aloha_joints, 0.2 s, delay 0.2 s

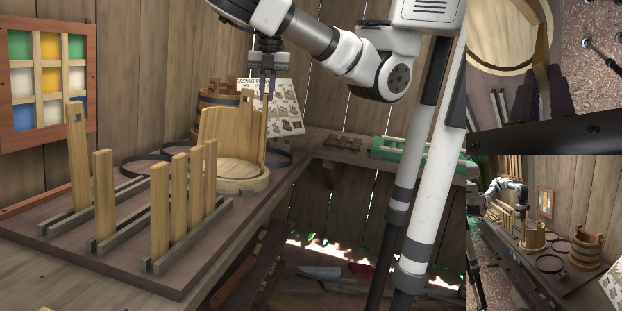R joints -44 108 74 134 63 88 -10, 513 -149 291, -5 0 -100, -99 -15 5, 12. Torso joints 689. Base. Camera 277 889 430, 28 -92 -29, -94 -32 10
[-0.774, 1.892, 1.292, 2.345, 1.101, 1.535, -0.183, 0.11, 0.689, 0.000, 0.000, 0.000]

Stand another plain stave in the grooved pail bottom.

[-0.695, 1.851, 1.364, 2.356, 1.182, 1.505, -0.265, 0.00, 0.689, 0.000, 0.000, 0.000]
